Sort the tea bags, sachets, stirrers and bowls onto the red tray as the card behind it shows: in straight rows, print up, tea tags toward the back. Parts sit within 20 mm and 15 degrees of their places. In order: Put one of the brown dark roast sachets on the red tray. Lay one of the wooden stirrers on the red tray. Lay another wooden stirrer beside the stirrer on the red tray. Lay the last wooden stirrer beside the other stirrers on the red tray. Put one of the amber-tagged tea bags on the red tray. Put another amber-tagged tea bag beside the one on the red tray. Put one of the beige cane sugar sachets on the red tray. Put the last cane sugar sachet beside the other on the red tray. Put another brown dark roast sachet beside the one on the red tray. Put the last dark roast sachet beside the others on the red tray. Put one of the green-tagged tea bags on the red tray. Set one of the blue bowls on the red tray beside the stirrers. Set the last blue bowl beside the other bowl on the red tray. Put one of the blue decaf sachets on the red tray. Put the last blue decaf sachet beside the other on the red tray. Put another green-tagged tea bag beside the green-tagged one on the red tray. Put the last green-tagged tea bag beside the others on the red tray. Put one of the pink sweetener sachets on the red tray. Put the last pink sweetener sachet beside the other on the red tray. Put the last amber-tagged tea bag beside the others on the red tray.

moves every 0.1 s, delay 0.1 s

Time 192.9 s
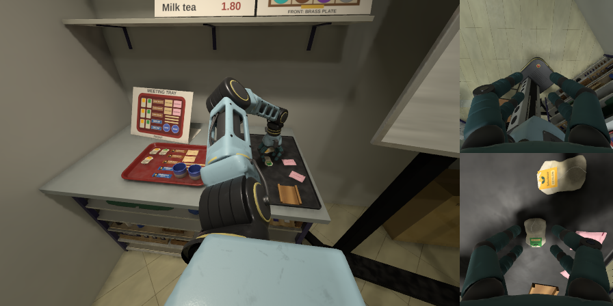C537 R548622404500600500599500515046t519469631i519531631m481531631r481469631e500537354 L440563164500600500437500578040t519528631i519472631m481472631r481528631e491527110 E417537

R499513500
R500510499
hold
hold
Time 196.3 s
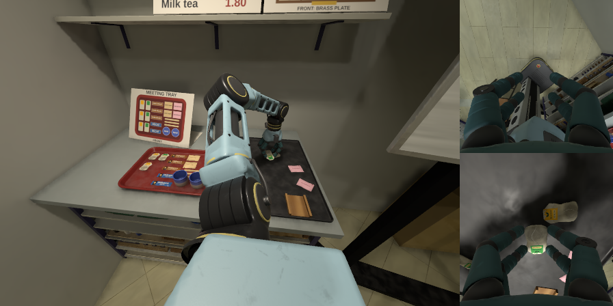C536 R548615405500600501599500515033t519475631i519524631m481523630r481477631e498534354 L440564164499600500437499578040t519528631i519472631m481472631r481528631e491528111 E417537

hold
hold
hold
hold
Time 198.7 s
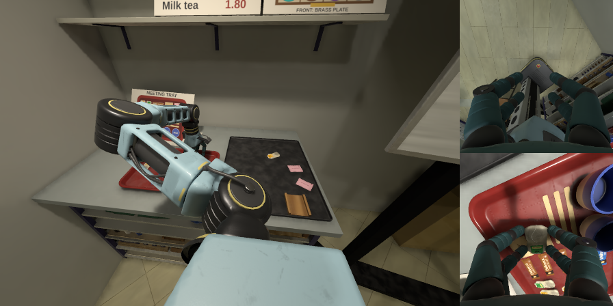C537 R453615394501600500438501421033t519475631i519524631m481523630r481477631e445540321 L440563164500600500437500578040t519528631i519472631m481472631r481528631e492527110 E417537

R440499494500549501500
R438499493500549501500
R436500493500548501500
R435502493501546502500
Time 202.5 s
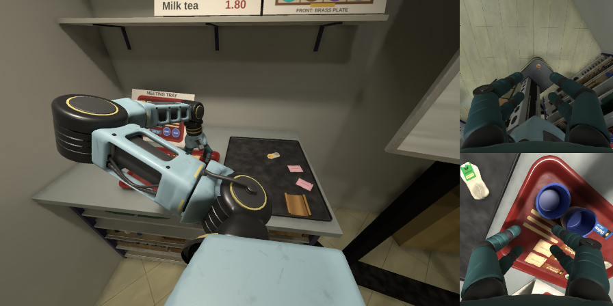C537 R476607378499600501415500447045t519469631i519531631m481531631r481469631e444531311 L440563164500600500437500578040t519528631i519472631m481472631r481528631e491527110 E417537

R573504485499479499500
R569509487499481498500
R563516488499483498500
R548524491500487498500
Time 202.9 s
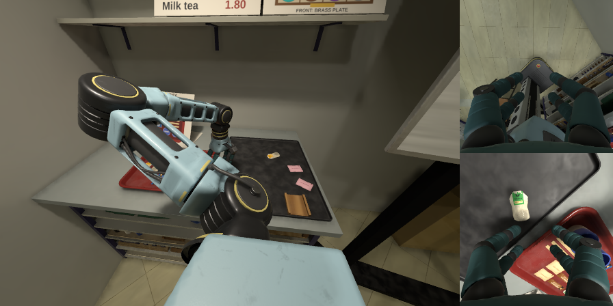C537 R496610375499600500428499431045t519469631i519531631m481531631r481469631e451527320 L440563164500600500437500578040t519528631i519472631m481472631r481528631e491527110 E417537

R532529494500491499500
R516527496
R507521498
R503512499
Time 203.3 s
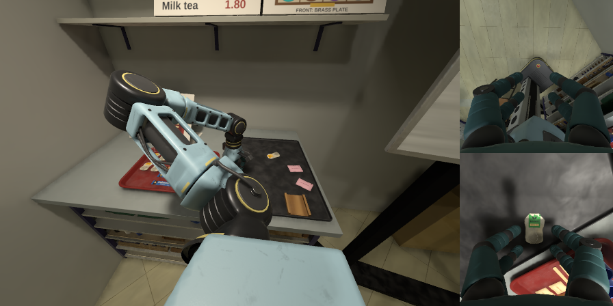C537 R504620373500600500433500426045t519469631i519531631m481531631r481469631e455528327 L440563164500600500437500578040t519528631i519472631m481472631r481528631e491527110 E417537

hold
hold
hold
R500501503500502500500
R500503506500503500500
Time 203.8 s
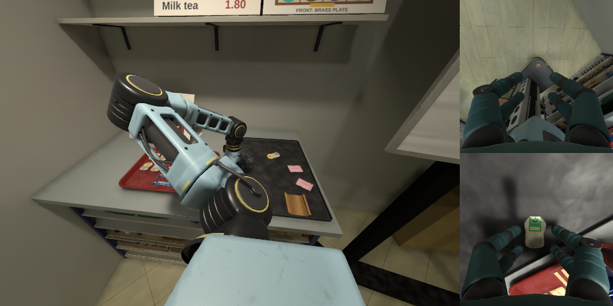C537 R504621373500600500433500426045t519469631i519531631m481531631r481469631e455529328 L440563164500600500437500578040t519528631i519472631m481472631r481528631e491527110 E417537

R500510505500503500500
R501516503
R501515501
R501511500
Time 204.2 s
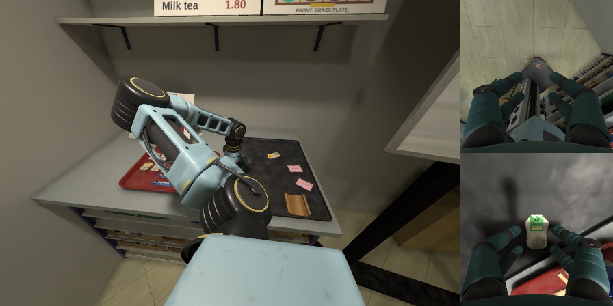C537 R504625375500600500431500428045t519469631i519531631m481531631r481469631e456531330 L440563164500600500437500578040t519528631i519472631m481472631r481528631e491527110 E417537

hold
hold
hold
Rt500505500i500495500m500495500r500505500
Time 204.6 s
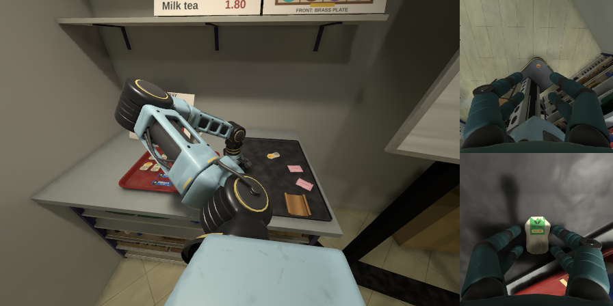C537 R504626375500600500431500428045t519469631i519531631m481530631r481469631e456532331 L440563164500600500437500578040t519528631i519472631m481472631r481528631e491527111 E417537

hold
Rt500505500i500495500m500495500
Rt500505500i500495500m500495500r500505500
Rt500505500i500495500m500495500r500505500
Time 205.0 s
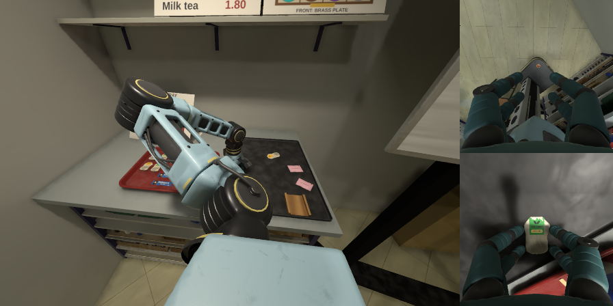C537 R504626375500600500431500428035t519475631i519526631m481528631r481474631e456531331 L440563164500600500437500578040t519528631i519472631m481472631r481528631e491527111 E417537

Rt500505500i500495500m500495500r500505500
Rt500499500i500501500m500494500r500500501
Rt500501499i500498499m500497499r500502499
R501499500t500501500
R501496500r500502499
R501490500
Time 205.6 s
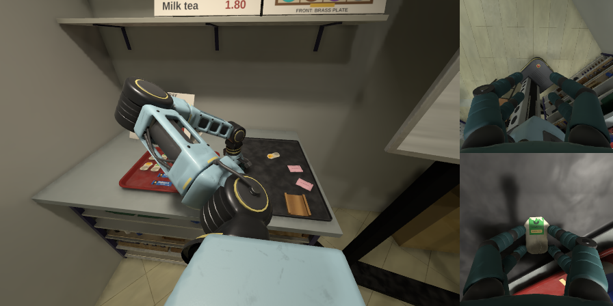C537 R504626375500600500431500428030t519477631i519524631m481527631r481476631e456531331 L440563164500600500437500578040t519528631i519472631m481472631r481528631e491527110 E417537

R501484500
R501479499
R501475499
R501478499
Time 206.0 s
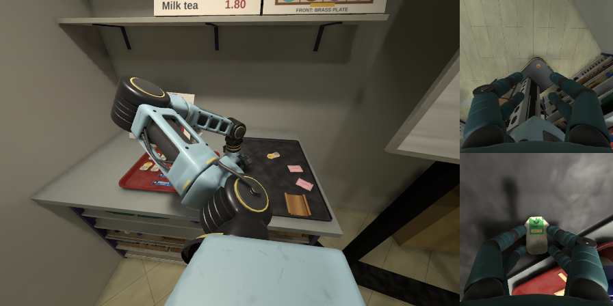C537 R504620375500600500431500428028t519478631i519523630m481526631r481476631e455529328 L440563164500600500437500578040t519528631i519472631m481472631r481528631e491527110 E417537

R501486500500500500500
hold
R501498500
hold
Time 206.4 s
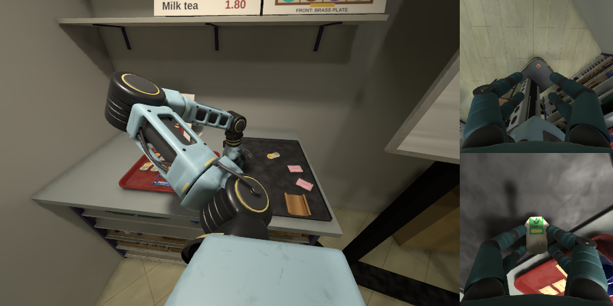C537 R504616375500600500431500428028t519478631i519523630m481526631r481476631e454528326 L440563164500600500437500578040t519528631i519472631m481472631r481528631e491527110 E417537

hold
R496489499
R487480499500497500500
R467477498500486500500
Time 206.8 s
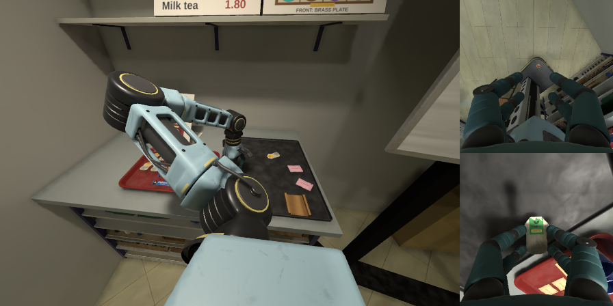C537 R502613375500600500431500427028t519478631i519523630m481526631r481476631e453527324 L440563164500600499437500578040t519528631i519472631m481472631r481528631e491527110 E417537

R446481497500474500500
R432488497500462500500
R426494497500456500500
R426498497499453500500e491494467
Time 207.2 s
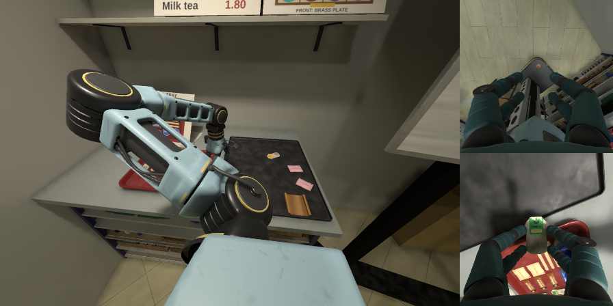C537 R478608374501600501470501405028t519478631i519523630m481526631r481476631e447525311 L440563164500600499437500578040t519528631i519472631m481472631r481528631e491527111 E417537

R428500497499452501500e494495473
R430500497499451501500
R431500497500450501500
R431500497500450501500
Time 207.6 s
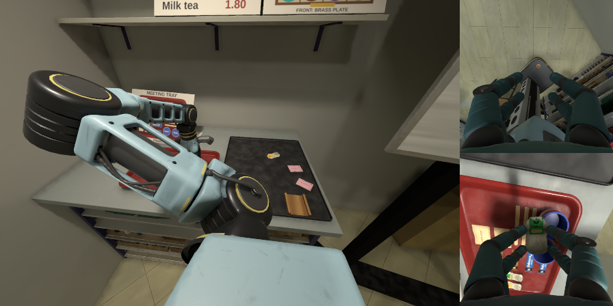C537 R454608372501600500528500404028t519478631i519523630m481526631r481476631e445525303 L440563164500600500437500578040t519528631i519472631m481472631r481528631e491527111 E417537

R432500497500451501500
R431500497499451501500
R430501497499451501500
R430506497499452502500
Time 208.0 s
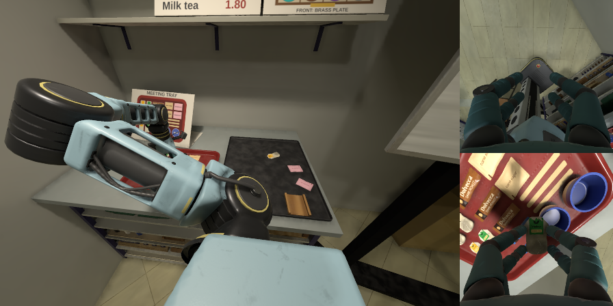C537 R433608371502600500571499430028t519478631i519523630m481526631r481476631e444527301 L440563164500600500437500578040t519528631i519472631m481472631r481528631e492527111 E417537

R432512498500455502500
R443522498500461502500
R456530499500468502500
R473534499500477502500
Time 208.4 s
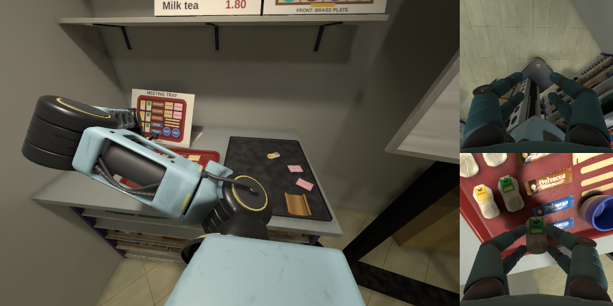C537 R413614370502600500596498471028t519478631i519523630m481526631r481476631e441534305 L440563164500600500437500578040t519528631i519472631m481472631r481528631e492527110 E417537

R487533500500485502500
R496527501500492502500
R500520501
R501512500
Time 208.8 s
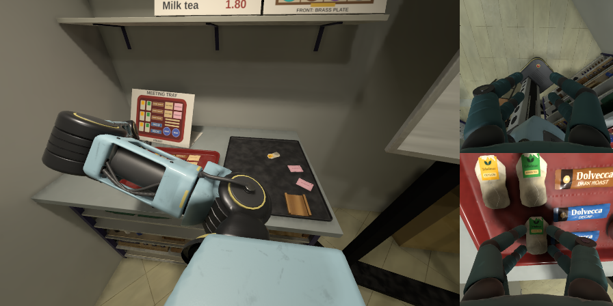C537 R409625370500600500599500485028t519478631i519523630m481526631r481476631e440540307 L440563164500600500437500578040t519528631i519472631m481472631r481528631e492527110 E417537

R501506500
R501502500501500500500t500498500i500501501m500499500r500501500
Rt500496500i500503501m500501500r500498500
Rt500494500i500505501m500502500r500496500
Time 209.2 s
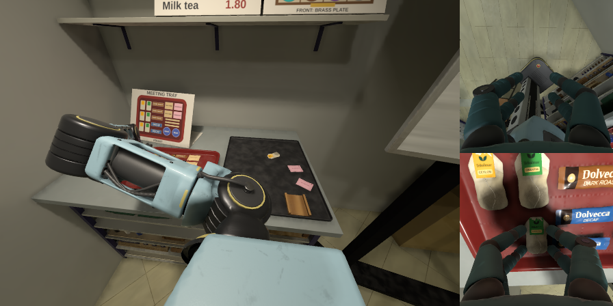C537 R409626370500600500599500485032t519476631i519524631m481526631r481476631e440541307 L440563164500600500437500578040t519528631i519472631m481472631r481528631e492527111 E417537

Rr500496500
Rr500497500
hold
hold
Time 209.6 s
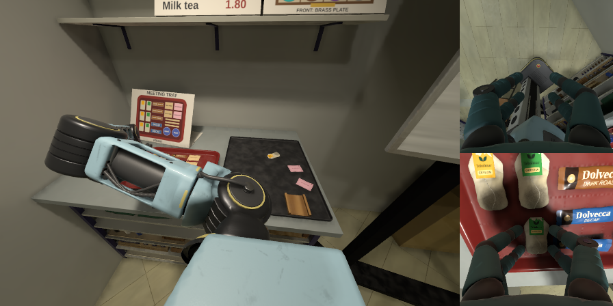C537 R409626370500600501599500485039t519472631i519527631m481528631r481472631e440541307 L440563164500600500437500578040t519528631i519472631m481472631r481528631e492527110 E417537

hold
R501487500t500499500i500502500m500502500r500499500
R503473500500501500500
R516459499500507500500m500501500
R533453497500513500500e510464486
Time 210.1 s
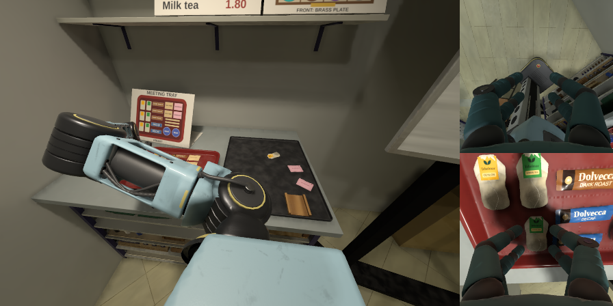C537 R410621370500600501599500484041t519471631i519529631m481529631r481472631e441536305 L440563164500600500437500578040t519528631i519472631m481472631r481528631e492527110 E417537

R553461497500518500500
R567473496499521500500
R576487496499523500500
R579494496499524499500
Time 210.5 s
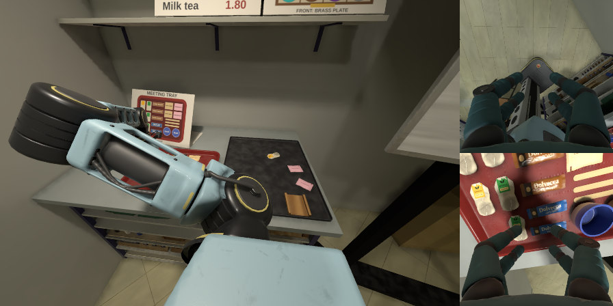C537 R430608370499600501592501460042t519471631i519529631m481529631r481471631e445524300 L440563164500600500437500578040t519528631i519472631m481472631r481528631e492527111 E417537

R580499497499526499500
R581500496499527499500
R581500496500528499500
R581500495500528499500
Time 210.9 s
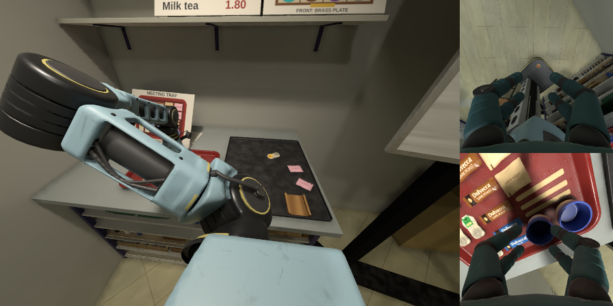C537 R454608369499600501578501437042t519471631i519529631m481529631r481471631e449518301 L440563164500600500437500578040t519528631i519472631m481472631r481528631e492527111 E417537

R581500496499529498500
R580500496499529499500
R580500496499530499500
R581500496500530499500
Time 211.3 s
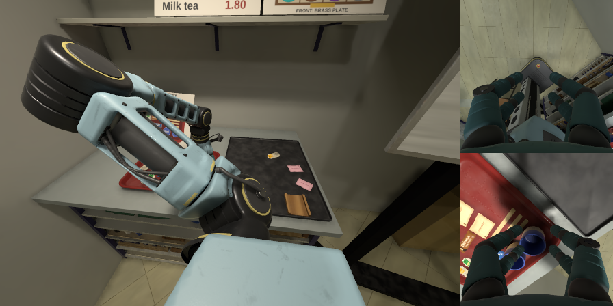C537 R481608368499600500552501415042t519471631i519529631m481529631r481471631e454515309 L440563164500600500437500578040t519528631i519472631m481472631r481528631e491527111 E417537

R581500496500530498500
R581501495500529498500
R581500495500529499500
R581500495500529499500
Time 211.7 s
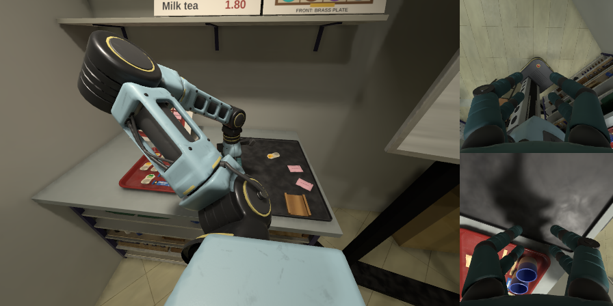C537 R508608367499600500519501402042t519471631i519529631m481529631r481471631e462515323 L440563164500600500437500578040t519528631i519472631m481472631r481528631e491527110 E417537

R581500495500529499500
R581500496499529498500
R581500496499528498500
R582500495500527498500
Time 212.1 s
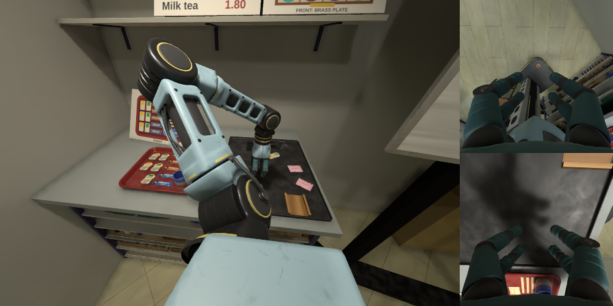C537 R535608366499600500485500401042t519471631i519529631m481529631r481471631e476519338 L440563164500600500437500578040t519528631i519472631m481472631r481528631e491527110 E417537

R582501495500525499500
R581503495500524499500
R578508495500523498500
R571515496500521498500
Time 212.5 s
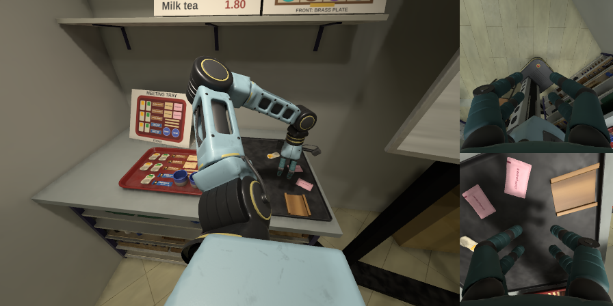C537 R565609365499600500453499412042t519471631i519529631m481529631r481471631e495529350 L440563164500600500437500578040t519528631i519472631m481472631r481528631e491527110 E417537

R554525496500516498500e541549519
R536532497501512499500e529541512
R519531498e517529507
R509524499e509515503
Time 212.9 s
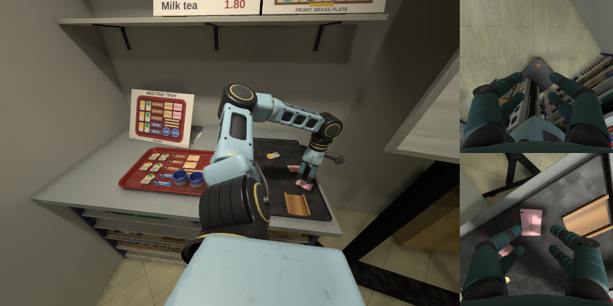C537 R580618364499600500439499420042t519471631i519529631m481529631r481471631e507543355 L440563164500600500437500578040t519528631i519472631m481472631r481528631e491527110 E417537

R503514499
hold
R500502500500500499500
hold
